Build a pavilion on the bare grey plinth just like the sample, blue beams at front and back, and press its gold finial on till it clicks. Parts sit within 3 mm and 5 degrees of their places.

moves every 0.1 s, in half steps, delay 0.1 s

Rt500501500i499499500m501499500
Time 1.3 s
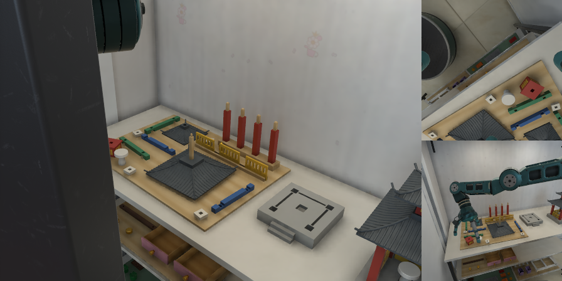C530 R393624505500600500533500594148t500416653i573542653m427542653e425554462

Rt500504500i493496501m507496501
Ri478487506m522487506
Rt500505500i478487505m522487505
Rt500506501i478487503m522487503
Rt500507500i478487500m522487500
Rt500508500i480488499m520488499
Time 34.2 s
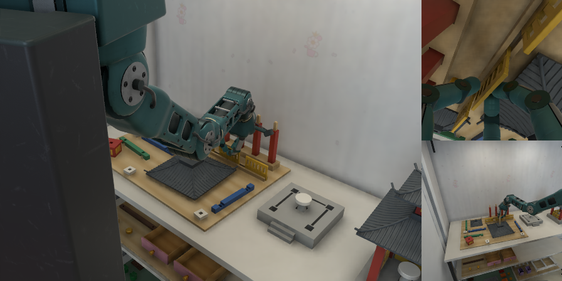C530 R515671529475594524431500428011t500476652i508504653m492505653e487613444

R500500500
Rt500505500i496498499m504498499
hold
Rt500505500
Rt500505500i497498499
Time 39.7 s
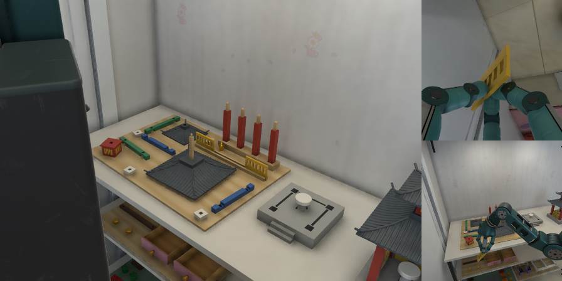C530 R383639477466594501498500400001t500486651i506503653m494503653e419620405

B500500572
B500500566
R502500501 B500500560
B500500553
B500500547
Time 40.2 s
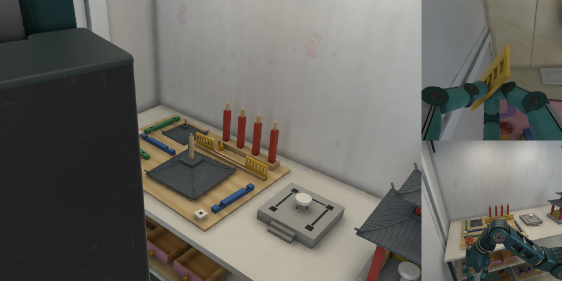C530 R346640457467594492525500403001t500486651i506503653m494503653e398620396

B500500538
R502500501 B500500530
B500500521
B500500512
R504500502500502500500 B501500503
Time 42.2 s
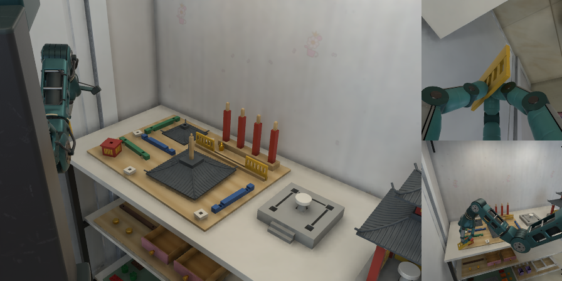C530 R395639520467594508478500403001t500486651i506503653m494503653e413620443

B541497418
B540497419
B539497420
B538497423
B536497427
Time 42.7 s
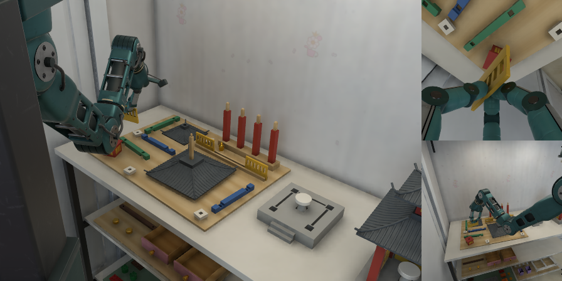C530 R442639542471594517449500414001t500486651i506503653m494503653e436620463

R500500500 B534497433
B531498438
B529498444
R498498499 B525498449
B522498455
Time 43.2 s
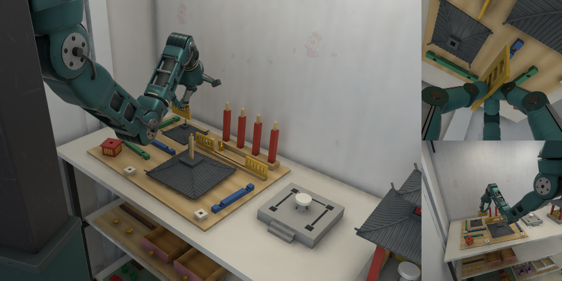C530 R481640549476594524430500428001t500486651i506503653m494503653e456620473

B518499464
B515499472
R496498498 B510499479
B506499486
R496500500
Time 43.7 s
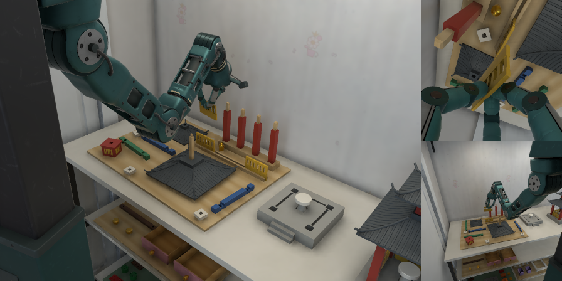C530 R497640549478594526424500435001t500486651i506503653m494503653e466620476

hold
hold
hold
hold
R513486484500506500500 B500500500
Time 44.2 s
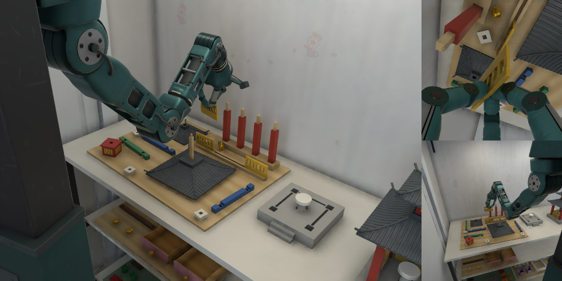C530 R497640549478594526424500436001t500486651i506503653m494503653e466620476

R525474463500516500500
R541480440500526500500
R555492422500532500500
R562500412500536500500
R562506412497538501500
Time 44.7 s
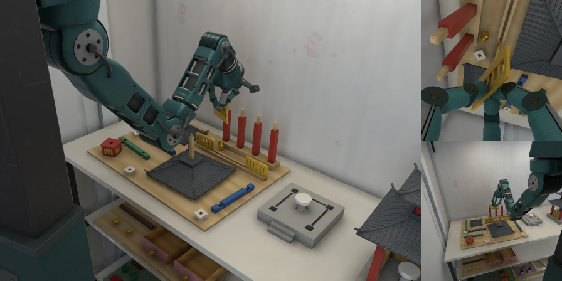C530 R508636535484594530412500453001t500486651i506503653m494503653e468622471

R561508414497538501500
R562508412500536500500
R562508412498536499500
R562508412498538499500
R562508412498538499500
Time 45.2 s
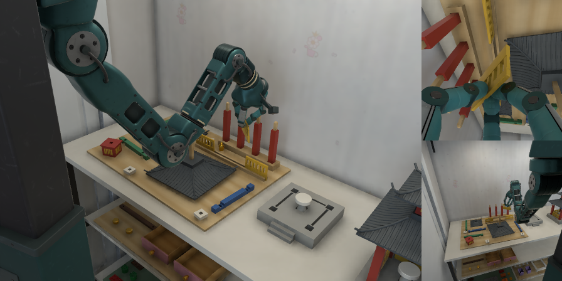C530 R525638511495594534401500487001t500486651i506503653m494503653e471627460

R561508414498538499500
R561508414500536500500
R561508414500536500500
R564508413498538499500
R563510415498538499500
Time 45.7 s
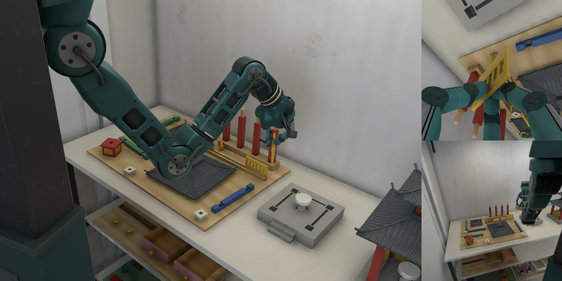C530 R544640485508594533403500525001t500486651i506503653m494503653e476628449

R561516414498538499500
R561520414498538499500
R560526416498536499500
R559536418498536499500
R553554426498532499500
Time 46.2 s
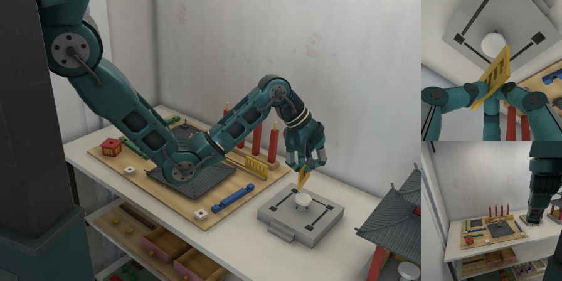C530 R561647462519594527418500557001t500486651i506503653m494503653e481627441

R544566439499528497500
R526566462501518498500
R511558483500508500500
R501534498
R499510502
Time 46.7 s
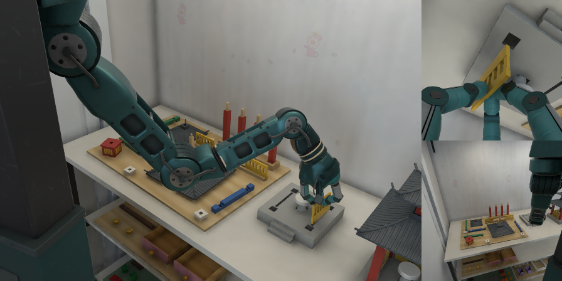C530 R568662453522594525427500568001t500486651i506503653m494503653e480628438

hold
hold
R504500504498498508500
R507502508499494515500
R508502511501494516500
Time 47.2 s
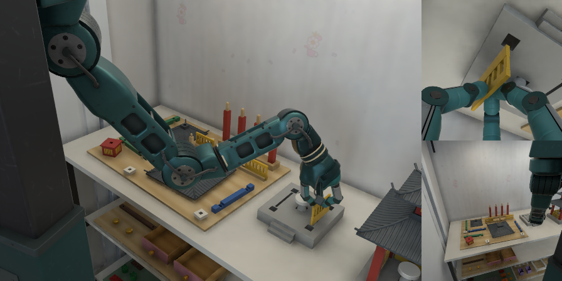C530 R568662454517595524425496566001t500486651i506503653m494503653e484625439

R505502507500496513500
R503504504
R500506500501500503500
R498508499
R500508500
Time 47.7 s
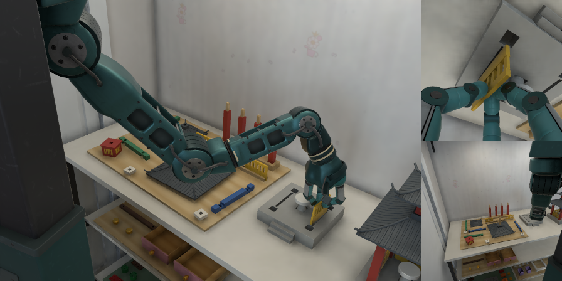C530 R569663455510596525425491565001t500486651i506503653m494503653e487623439

hold
hold
hold
R501500503
R503502504
R502506501504500497500
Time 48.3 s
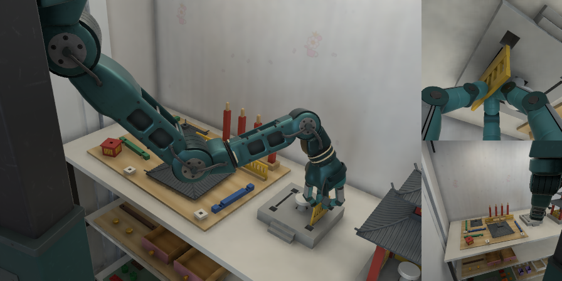C530 R569665455510596525425491565001t500486651i506503653m494503653e487623439

R497508496507500495500
R494510495508500493500
R492512494507500495500
R492514494504500496500
R496510496504500497500
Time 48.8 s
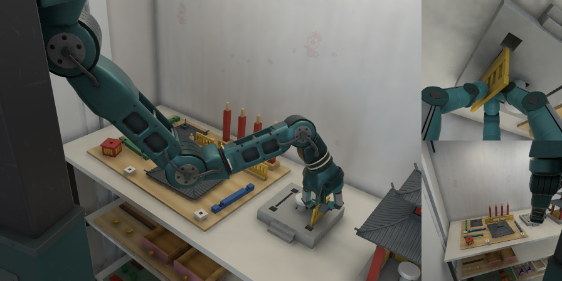C530 R568667454515594531424491564001t500487651i505503653m494503653e484625437

hold
R498504499
R498504499500500500500
hold
hold
R500498500503498499500
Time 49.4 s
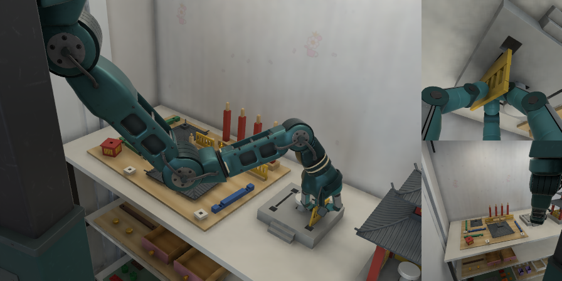C530 R568667454516593532424491564001t500487651i505503653m494503653e482627437

R504496502505496498500
R506496505506498496500
R507494508507500495500
R504496504504500496500
hold
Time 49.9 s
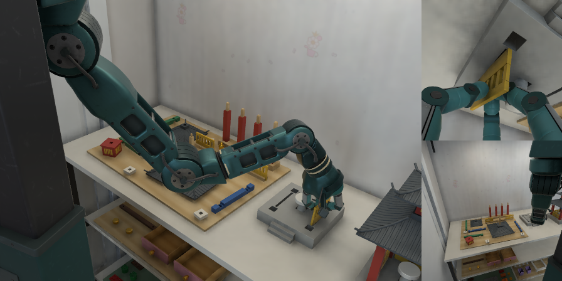C530 R569666455518591536423490563001t500487651i505503653m494503653e482627436

hold
R503500504503500499500
R504500506505498498500
R501504503506498496500
R497508496507500495500
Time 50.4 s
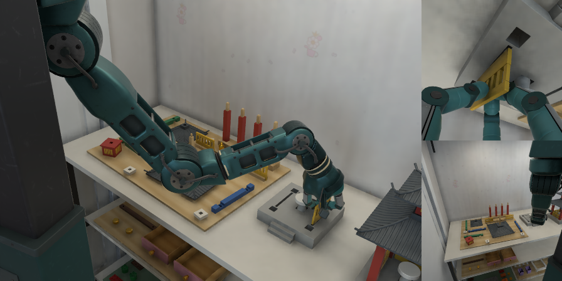C530 R570666456519590539422489562001t500487651i505503653m494503653e481627435

R496510496508500493500
R496510496506500492500
R497510496505500494500
R496508498
R498506499503500499500
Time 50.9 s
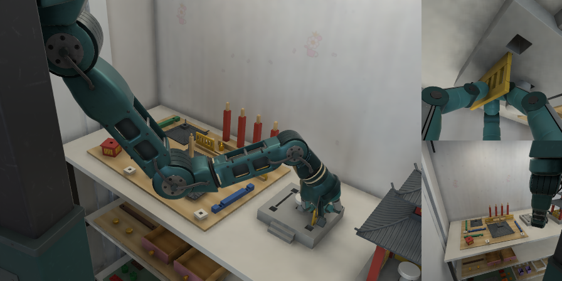C530 R569669455524586545421490561001t500487651i505503653m494503653e477630433

hold
hold
R500502500t500496499i503502500m497502500
hold
Rt500496499i503502500m497502500
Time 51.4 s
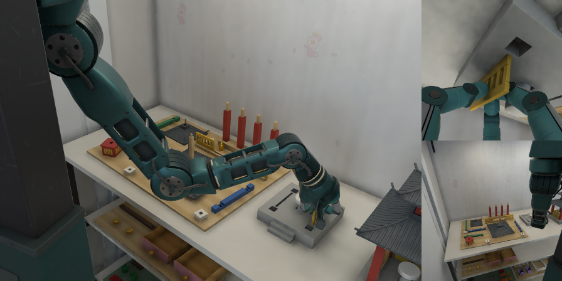C530 R569669455524586545421490561006t500484650i507504653m492505653e477630433

Rt500495500i503502500m497502500
Rt500494502i503502500m497502500
Ri503502500m497502500
Rt500497502
hold
hold
